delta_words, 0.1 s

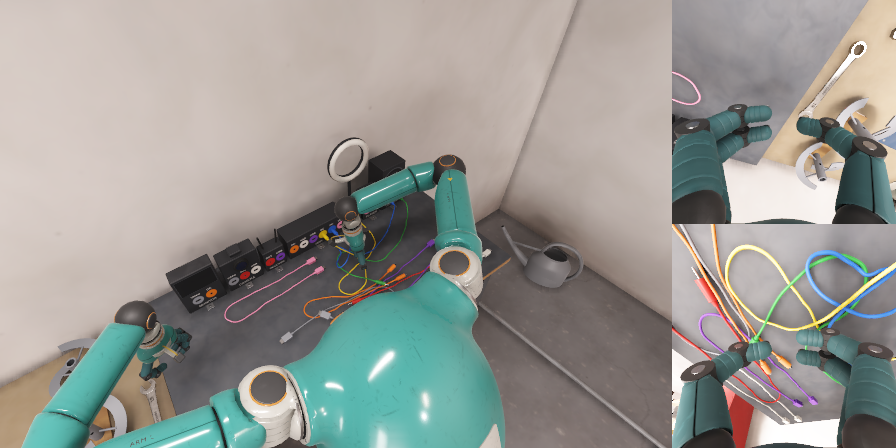R 31 922 720, 17 99 -2, -18 6 98, 24, tips 0 -21 129, 12 20 131, -12 20 130. L -463 848 366, -11 99 6, -52 -1 -85, 24, tips 0 21 130, 12 -20 131, -12 -20 131. Base. Camera 994, -4 72 69, 100 6 0

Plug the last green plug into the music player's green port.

R right 20 down 5 near 20 tipaway 2 cw 19 close 1t500500500i500500500m500500500 L up 1 tipaway 0 open 1t500500500i500500500m500500500 B500500500
